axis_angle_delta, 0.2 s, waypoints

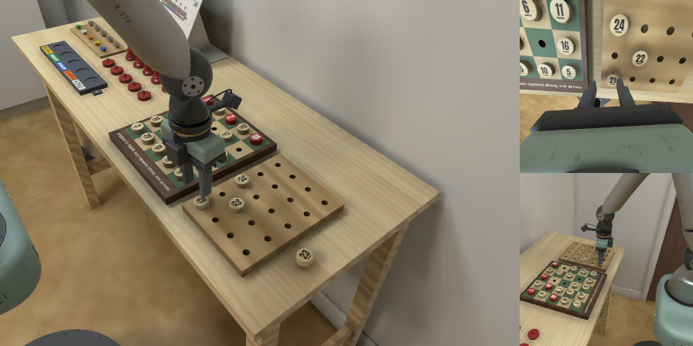R 419 -101 67, 0 0 -100, 16 -99 0, 37. Camera 159 -577 588, 48 56 -68, 78 -63 4

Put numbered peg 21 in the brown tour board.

position: 0.0 -1.2 -0.6; rotation: -0.11 0.00 -0.99 3.8
